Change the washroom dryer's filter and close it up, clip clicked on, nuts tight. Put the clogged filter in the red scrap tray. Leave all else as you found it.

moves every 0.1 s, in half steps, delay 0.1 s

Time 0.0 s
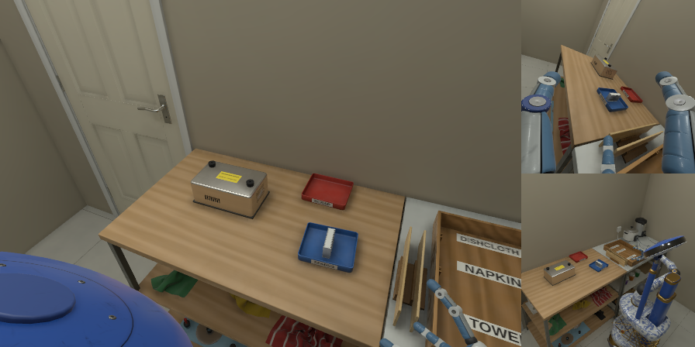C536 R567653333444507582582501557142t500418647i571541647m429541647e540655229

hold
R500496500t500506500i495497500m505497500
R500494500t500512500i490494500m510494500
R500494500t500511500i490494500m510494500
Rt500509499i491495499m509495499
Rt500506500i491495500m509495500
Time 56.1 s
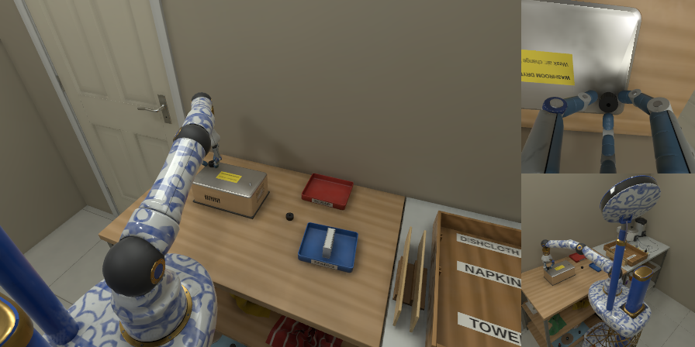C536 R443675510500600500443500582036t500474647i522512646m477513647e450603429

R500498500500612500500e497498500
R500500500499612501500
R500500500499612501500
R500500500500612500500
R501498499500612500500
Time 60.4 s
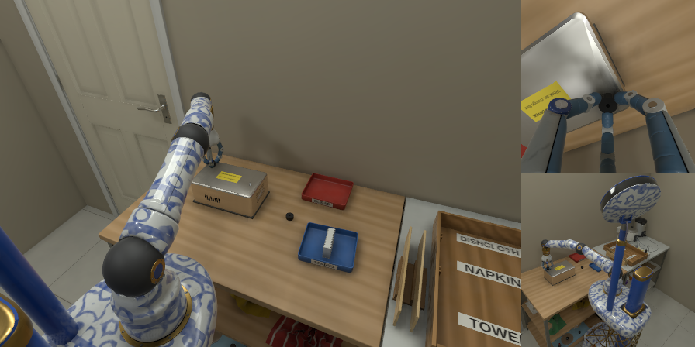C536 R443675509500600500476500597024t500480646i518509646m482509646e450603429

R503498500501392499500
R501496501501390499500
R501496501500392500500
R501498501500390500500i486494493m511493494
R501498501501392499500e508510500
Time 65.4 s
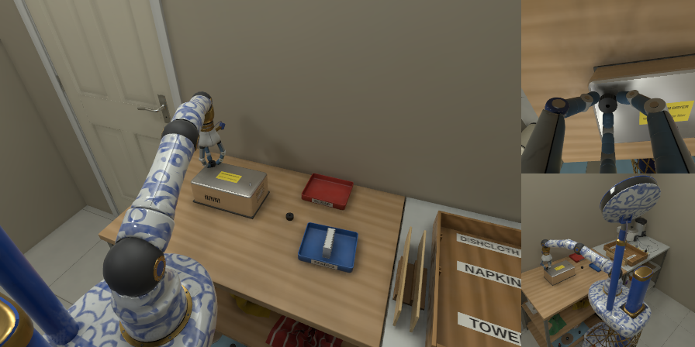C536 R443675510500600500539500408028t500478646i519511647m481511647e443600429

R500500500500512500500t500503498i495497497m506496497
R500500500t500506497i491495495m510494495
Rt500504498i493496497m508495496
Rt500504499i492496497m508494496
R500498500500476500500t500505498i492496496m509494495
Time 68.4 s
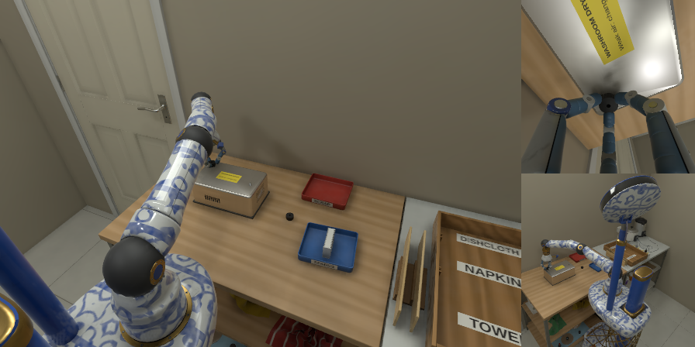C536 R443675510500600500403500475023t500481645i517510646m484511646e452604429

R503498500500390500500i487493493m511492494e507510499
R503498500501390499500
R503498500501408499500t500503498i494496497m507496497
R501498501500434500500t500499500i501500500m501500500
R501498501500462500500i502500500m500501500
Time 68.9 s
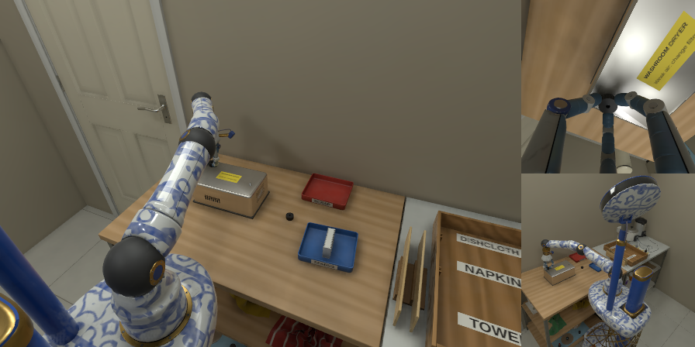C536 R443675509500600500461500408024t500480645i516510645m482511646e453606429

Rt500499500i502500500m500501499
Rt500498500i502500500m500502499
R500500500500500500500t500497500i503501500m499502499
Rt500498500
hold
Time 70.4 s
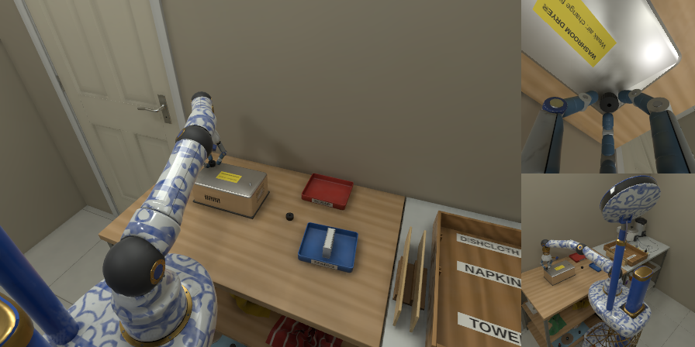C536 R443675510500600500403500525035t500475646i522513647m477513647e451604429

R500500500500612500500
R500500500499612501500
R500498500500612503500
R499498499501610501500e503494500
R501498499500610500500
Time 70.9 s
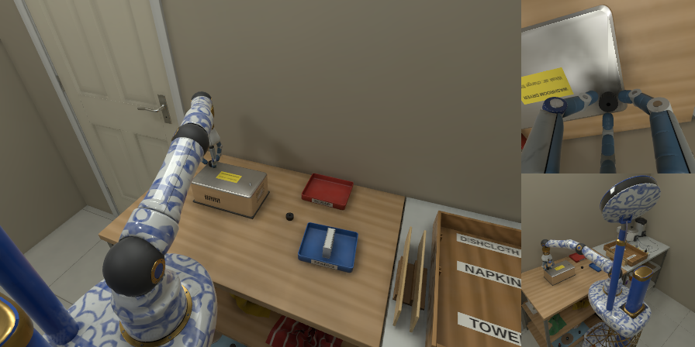C536 R444675510500600500471500596035t500475646i522513647m477513647e449603429

R500500500500612500500
R499500501500612500500
R499500499499612501500
R500500500500612503500
R500498500501612501500
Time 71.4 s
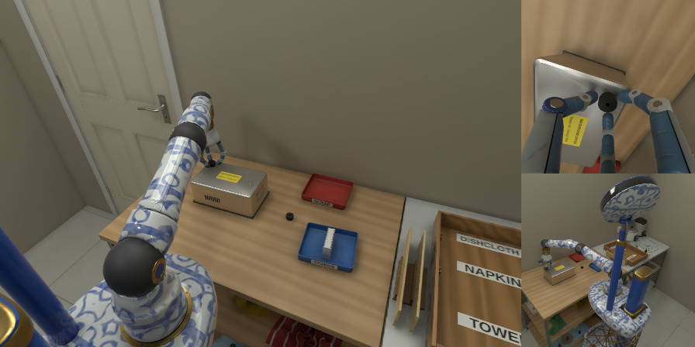C536 R443675510500600499566500575035t500475646i522513647m477513647e448602429

R500498500500612500500
R499498499500612500500e497494500
R500500500500610500500
R501500499500612500500
R500500500500612500500
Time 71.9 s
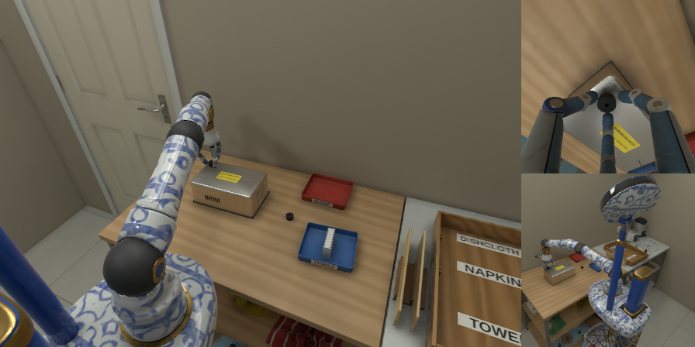C536 R444675510500600500599500484035t500475646i523513647m477513647e446600429

R500500500500612500500
R500498500501610501500t500505500i496498500m505498500
R499498499501612501500
R500498500499588501500t500505500i496498500m505498500
R500500500500544500500t500501499i498499499m502499499
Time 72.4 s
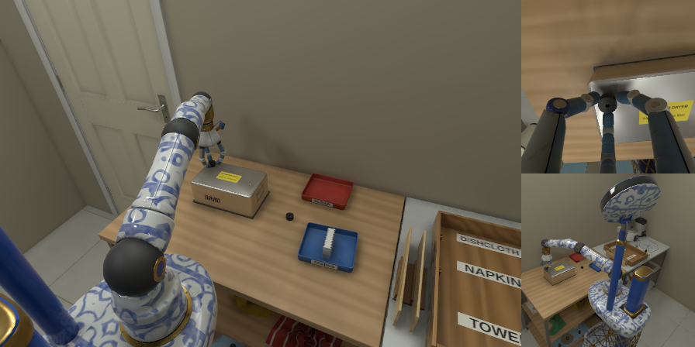C536 R444674509500600500539500408029t500478647i520511647m481512647e444599429

R500500500500512500500t500505498i494496497m507495496
Rt500508497i489494495m511492494
Rt500506498i492496497m509494496
R500500500500476500500
R500498500500432500500i494496497e511506500
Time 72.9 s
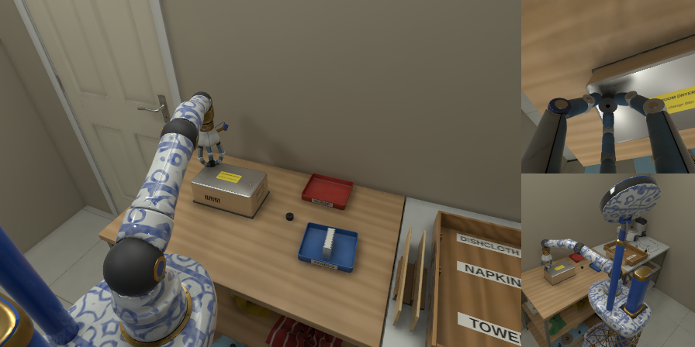C536 R443675510500600500530500405024t500480646i517510646m482511646e443599429

R500498500500400500500m509495496
R500500500501390499500t500506497
R500500500501390499500t500507497i492495496m511495495
R501498499500390500500t500508496i491494495m513494494
R503498500500390500500t500509496
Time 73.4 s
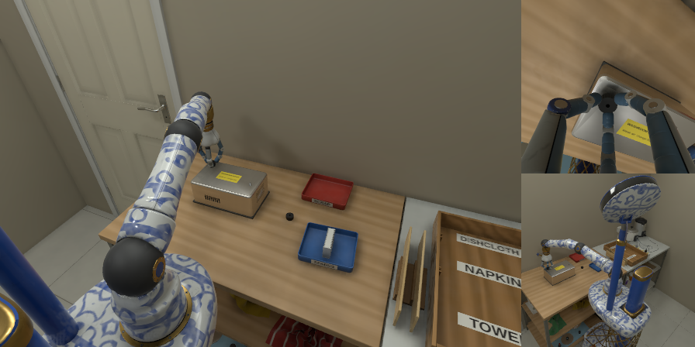C536 R443675510500600500593500464024t500480646i517510645m482511646e445600429

R501498499501390499500
R501498499501390499500
R503498500500390500500
R503498500500390500500e513512502
R503498500501390499500
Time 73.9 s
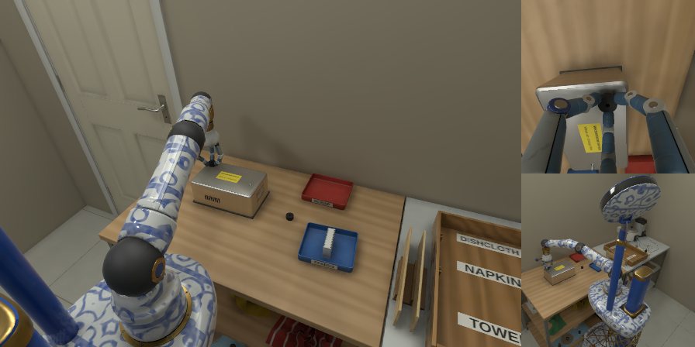C536 R443675510500600500581500559023t500480646i517509645m483510646e447600429

R503498500501390499500
R503498500500390497500
R501500501499390499500i489496495m510493495
R501500501500390500500
R501500499500390500500
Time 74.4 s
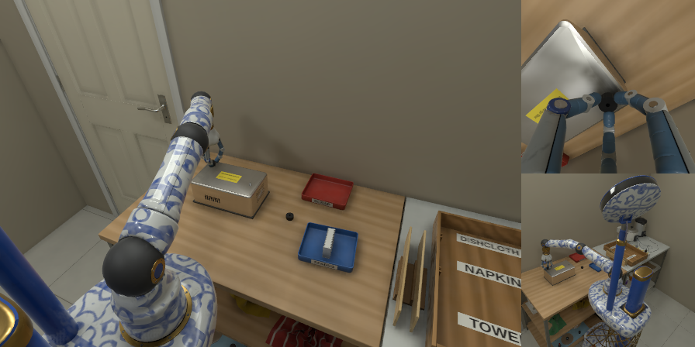C536 R443674510500600500494500600023t500480646i518508645m484511646e449602429

R503500500501390499500
R503500500501390499500
R503498500500390500500m509492495e508512500
R503498500499392499500
R503500500500392497500
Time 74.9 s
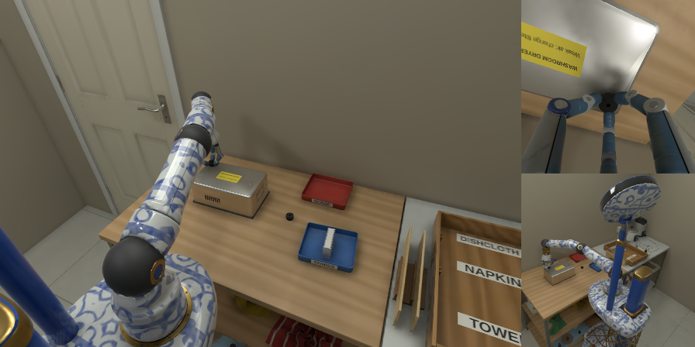C536 R443674510499600500412500548023t500481646i518509645m484511646e451603429

R500500500501406499500
R503500500500432500500
R503500500500462500500
R500500500500484500500
hold
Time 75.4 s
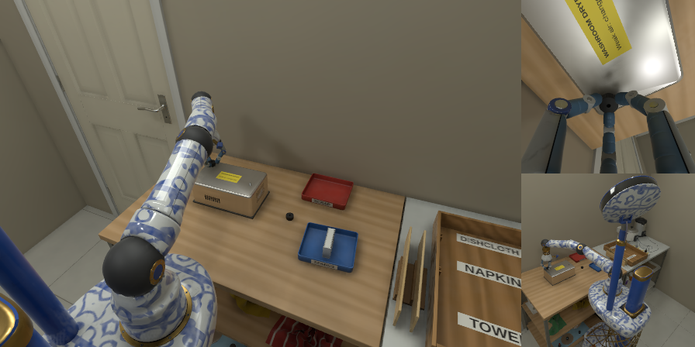C536 R443674510500600500401500488023t500481645i518510645m483511646e452604429

hold
R500478500500504500500
R499456499500510500500
R486440494500522500500t500506497i490495496m507492495
R469440487500534500500t500505498i493497497m506493497
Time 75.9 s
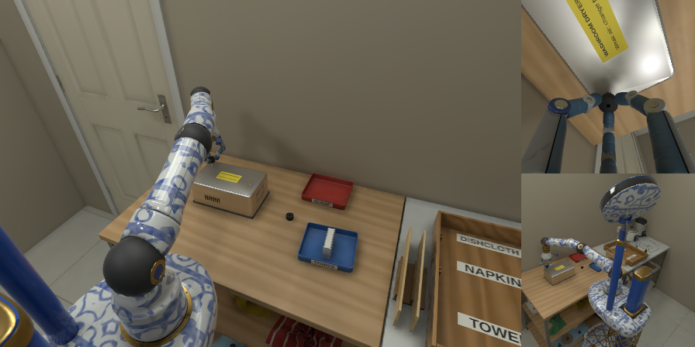C536 R443669509500600500400500492023t500481645i517510645m483511646e451602428

R448456482500538500500m507493496
R434476476500540500500t500508497i492496497m509494496e496464490
R427492474499540501500t500509496i491495496m511493495
R427496474499540501500i490494495m512493494
R426500473499540501500t500509496
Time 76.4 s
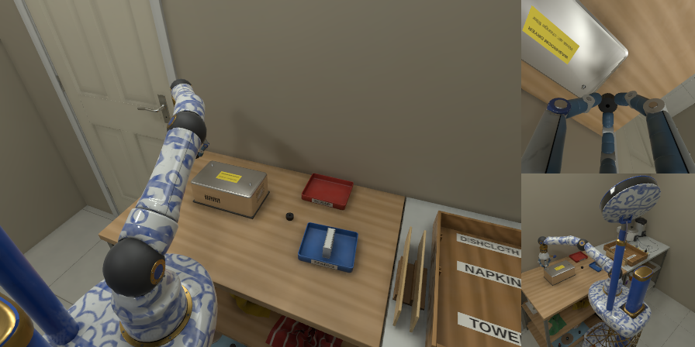C536 R428661504500600500404500527023t500480646i517510645m482510646e450592426

R426502473500540500500
R427508474500540500500m511492494
R427516474499540501500
R433530477500540503500
R439542478500540503500
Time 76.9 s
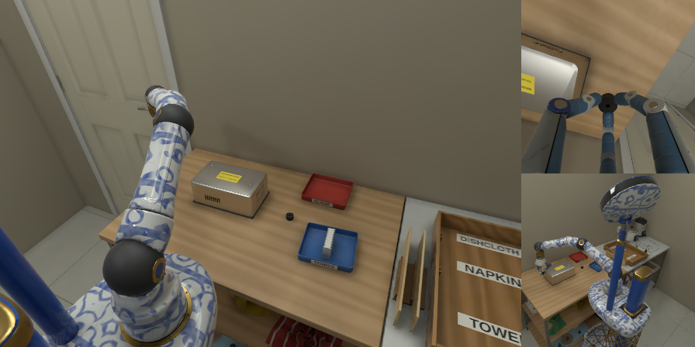C536 R409663497501600500420501560023t500480646i517509645m483510646e443587424

R453554481500540500500
R461562487500540500500
R472570490500540500500
R482574492500538503500e494530514
R490576495500534503500
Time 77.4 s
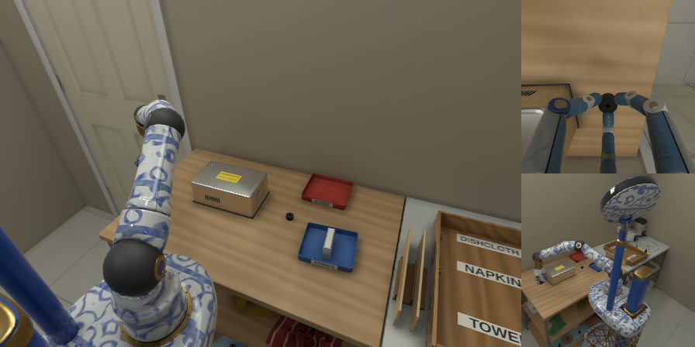C536 R398679493501600500447501585023t500480646i517509645m483510646e436589426

R496576498501528501500
R497570500501516499500
R500560500
R501546501
R501534501t500508497i492496497m509494496
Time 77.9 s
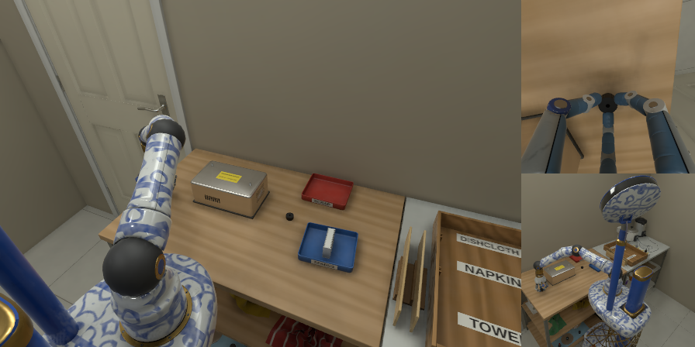C536 R397698493501600500462501592023t500480646i517509645m483510646e434599430

R499518499t500506497i495497498m507495497
R499506499
hold
Ri494496497
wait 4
R500502500
hold
hold
Rt500505498i495497498m506496497
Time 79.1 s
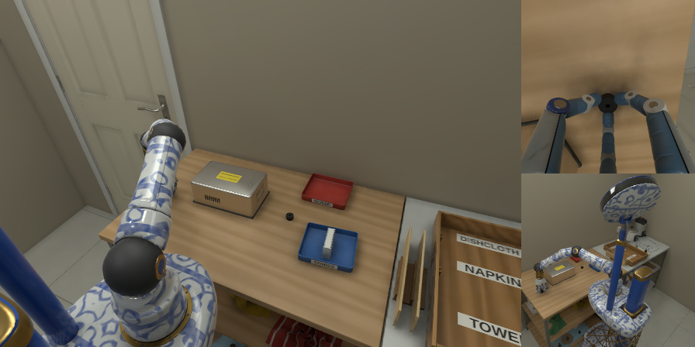C536 R397701493501600500461500592025t500479645i518510645m482511646e434601430

Rt500502499i498499499m502499499
R501500499t500499500i501500500m499500500
Rt500499500i501501500m499501500
Rt500498500i502501500m498501500
Rt500497500i502501500m498501500
Rt500494500i505503500m495503500
Rt500495501i505503501
Rt500496501i504503501m496502500
hold
Rt500498500
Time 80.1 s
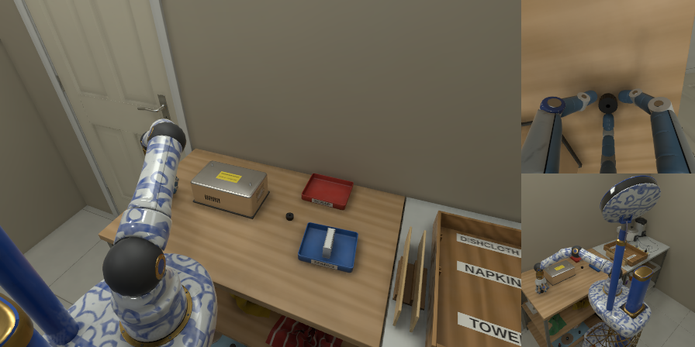C536 R397701493501600500461500592039t500473646i524513646m476514646e434601430

R500498500t500499500i501501500
R500492500
R500466500
R500436500500502500500
R504414499500514503500
R509408498501526504500t500497500i503502500m497501500e521448481
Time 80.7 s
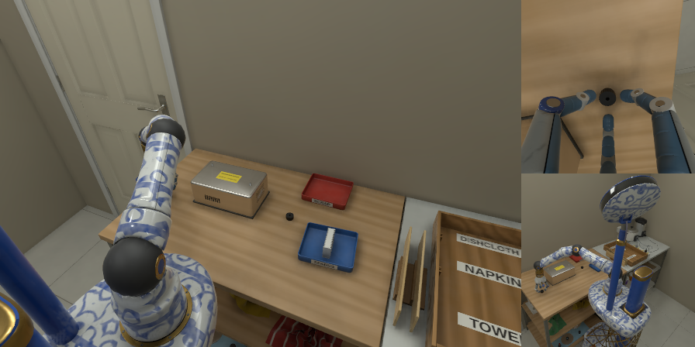C536 R397694493500600500462500592041t500471646i525514646m475515646e434597429

R521412497501534504500t500491500i508504500m492504500
R533418497500538506500t500486500i512507500m488507500
R548426494500538506500t500483500i515509500m485509500
R564438493501538507500t500482500i516509500m484509500
R577456492501538507500t500482500i517510500m483510500
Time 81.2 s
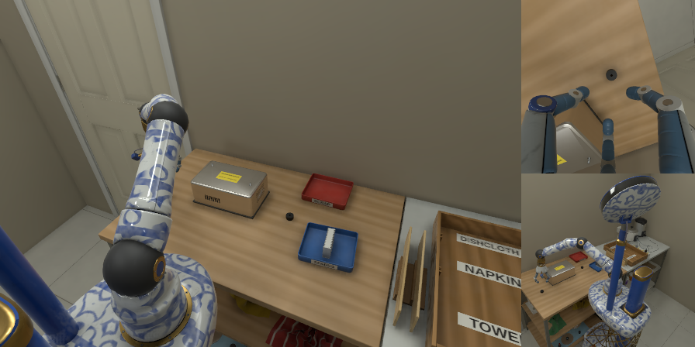C536 R404672492497600502491497600067t500458646i536521647m465520646e441582422

R587472491500538506500t500482500i517509500m483510500
R590486491498538507500t500482500i516509500m483510500
R592494491498538507500t500484501i516509500m484509500
R592498491498538507500t500486501i515509500m485509500
R592498491498538507500t500491500e549492477
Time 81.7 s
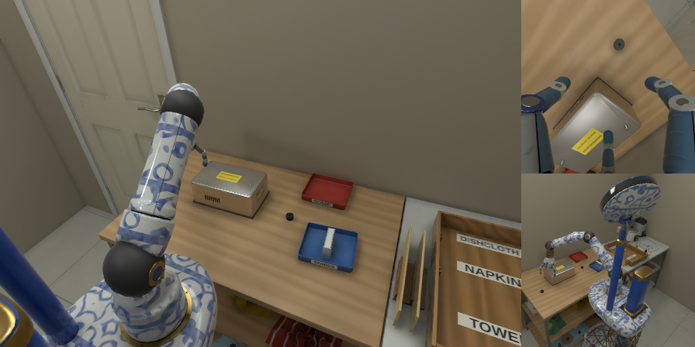C536 R426665490491600505526497597124t500429647i561535647m439535647e454574414

R592500491498538507500t500493499e549496477
R592500491498538507500
R591500490498538507500
R591500490498538507500
R592500491497536508500
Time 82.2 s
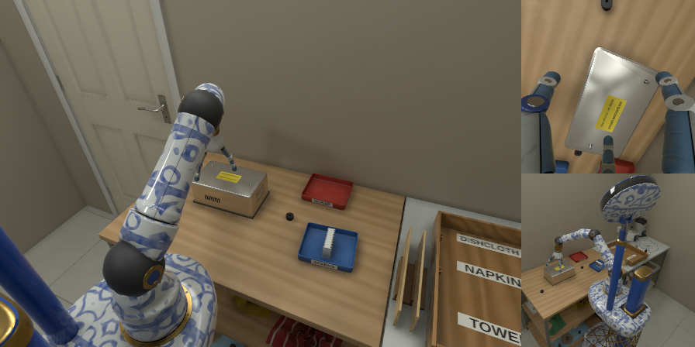C536 R450665488487599508558501582142t500418646i571541647m429541647e465572408

R590500491497536508500
R580504492497534508500
R564508493497530506500
R540506496
R513502499500506500500
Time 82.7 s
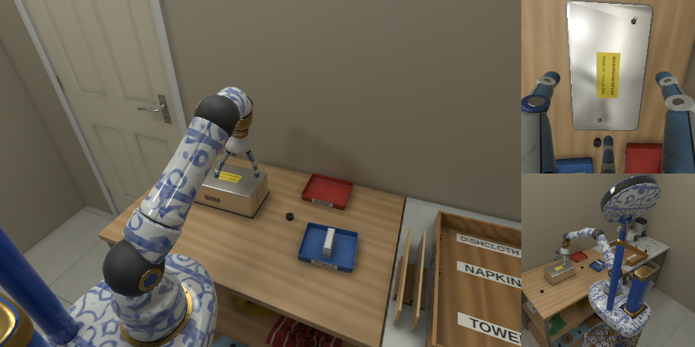C536 R471666486483598510580508559142t500418646i571541647m429541647e474574404

hold
hold
hold
Rt500496498i504503498m496502498
Rt500486492i513507492m487507492
Rt500478485i520512486m480511486
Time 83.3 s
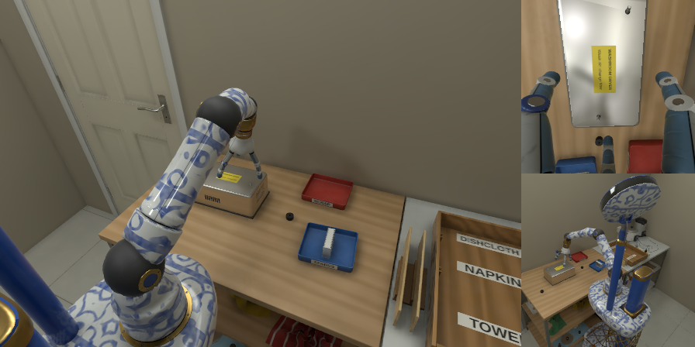C536 R473666486483598510582508557142t500417646i571541647m429542647e474574404

Rt500478483i521512484m479512484
hold
Ri507504493
hold
hold
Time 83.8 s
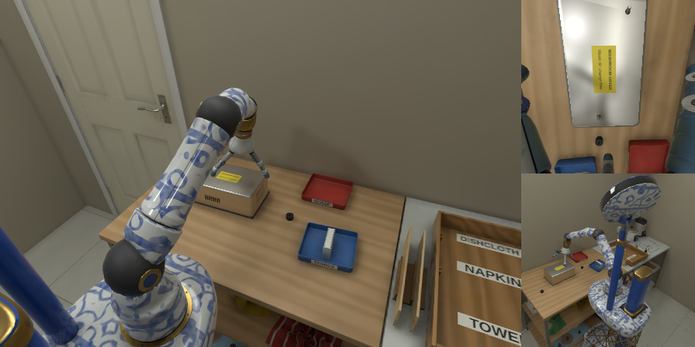C536 R473666486483598510582508557142t500392628i595555630m405555630e474574404

R501526499
R500552497500498500500m500500499
R500564497e516532512
R499564499
R501558499
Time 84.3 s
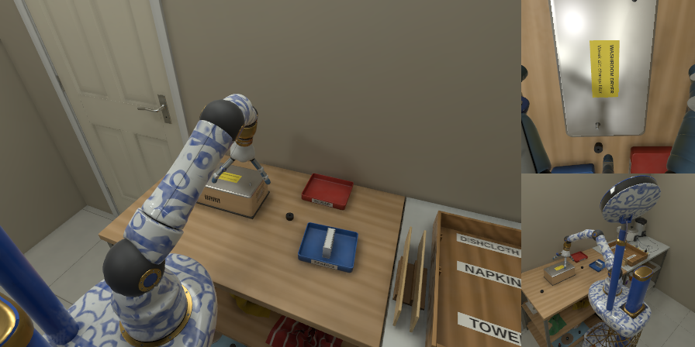C536 R473675485483598510581508558142t500391627i595555629m405555629e476578406

R500548500
R500538500
R500528500
R500516500
R500506500
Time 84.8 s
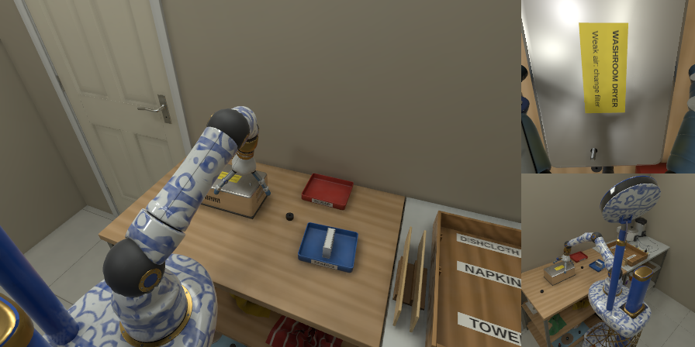C536 R473687485483598510581508558142t500391627i595555629m406554630e478584409

hold
hold
R500500500499500501500
R500502500t500503502i497498502m503498502
Rt500508507i492495506m508495506
R499500499t500512510i489493508m511493508
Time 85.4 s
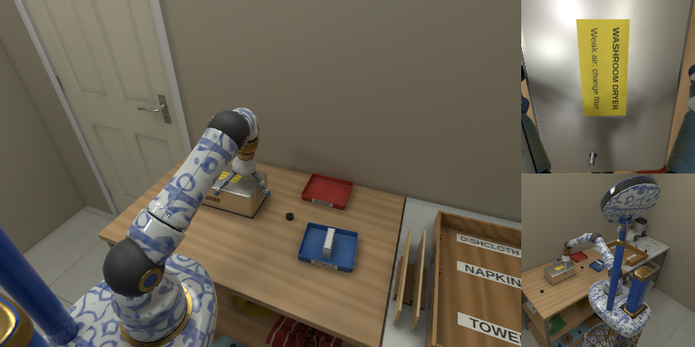C536 R473688485482598509581509558142t500392627i595555629m407554630e478585409

Rt500500499i489494508m511494508
Ri501500500m506497505
Rt500515508i484490509m514492507
Rt500522513i479488511m516491508
Rt500514509i484491509m512493506
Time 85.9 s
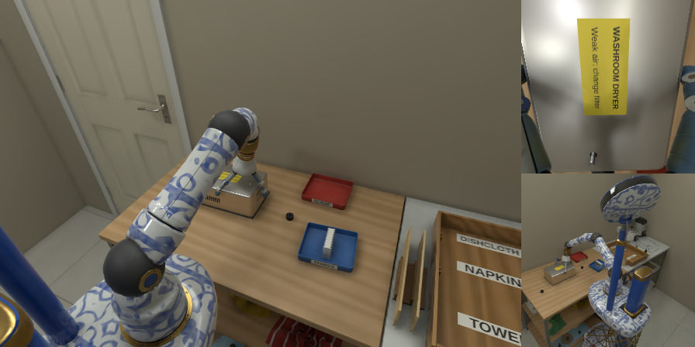C536 R473688485482598510581509558142t500396630i587550635m418547639e478585409

Rm506496503
Rt500512507i487489508m506496503
R500504503t500513508i486487509m507496504
R501504501t500514508i485486509m508496504
Rt500515508i484485509m509495504
Rt500516508i482485510m510495504
R501504501t501517509i481484510m510494504
Rt501518509i480482510m511494504
Rt501518510i479481511m511494505
Rt501519510i479480511m512493505
Rt501520510i478479511m513492505
Rt501521510i477478511m515492505
Rt501522511i475477512m516491506
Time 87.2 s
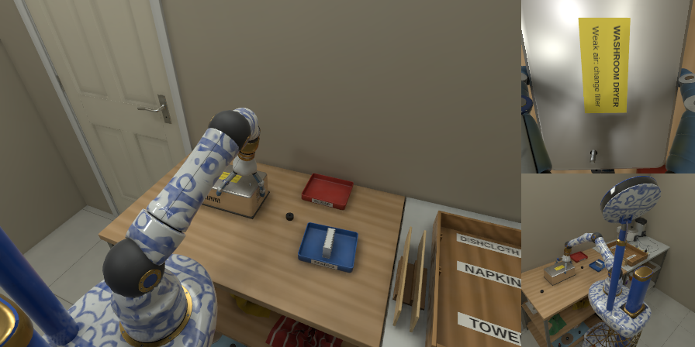C536 R473688485482598510581509558142t500399633i582548637m428542643e478585409

Rt501523511i474476512m516491506
Rt501524512i472474512m517490506
Rt501525512i471473512m518490506
Rt501527512i469472512m519489506
Rt502528512i468471512m520489506
Rt502529512i467470512m520488506
Rt502530513i465469512m521487506
Rt502531513i464468512m522487506
Rt502532513i463467512m523486506
R499504501t502533513i462466511m524486506
Rt502534513i460464511m525485506
Rt502535513i459463511m526485506
R499504501500500500500t502534513i458462511m526484506
Rt502534513i457461510m527483506
Rt502535513i456460510m528483506
Rt502536514i455459510m529482506
Rt502537514i455459510m530482506
Rt502538514i454458509m531481506
Rt502540514i452457509
Rt502540514i451456509m532480506
Rt502541514i450455508m533480506
Rt502542514i449454507m534479505
R499504501t502543514i449453507
R500502500t502543514
Rt502543514m533480506
R500500500t502543514i449452507m532480506
R500498500t502542514
R499496499t502542515m531481506
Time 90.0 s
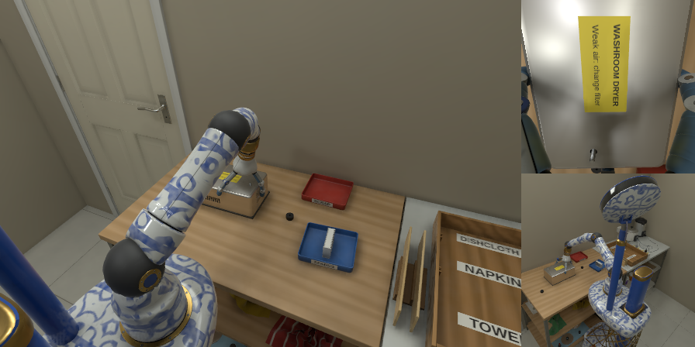C536 R473688485482598509581509558142t500400633i580547637m429541643e478585409

R499492499t502542514
R500490500t502542514
R500490500t502543514m530481505
Rt502543514
Rt502543514
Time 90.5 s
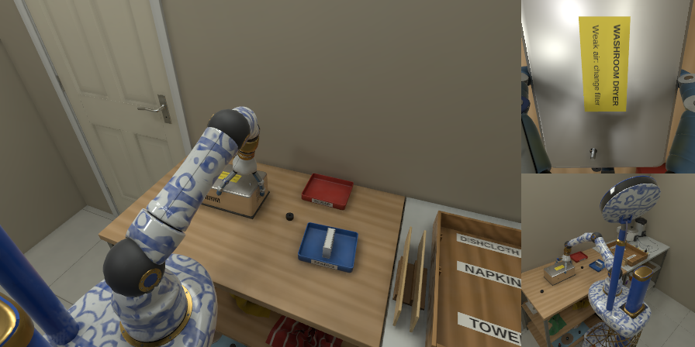C536 R473687485483598509581509558142t500399633i580547638m429540643e478584409

Rt502543514m529481506
Rt503543514
Rt503543514
R500492500t503543514
R500488500t503543514m529482505
R500486500t503543514
R501486499t503543514
